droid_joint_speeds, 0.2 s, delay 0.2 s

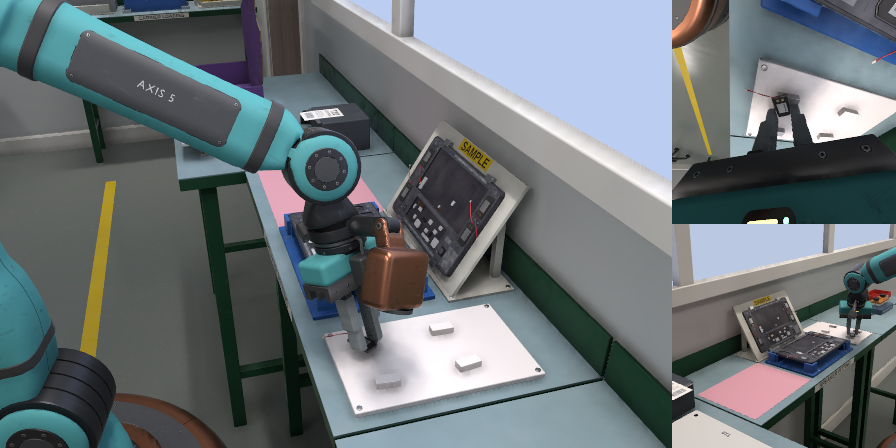R joints 26 -16 135 -18 50 58, 428 -237 26, 9 -31 -95, 96 28 0, 19. Camera 100 -768 525, 42 77 -48, 87 -49 -3

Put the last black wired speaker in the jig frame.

[-0.31, -0.08, -0.10, 0.39, 0.05, -0.56, 0.87]
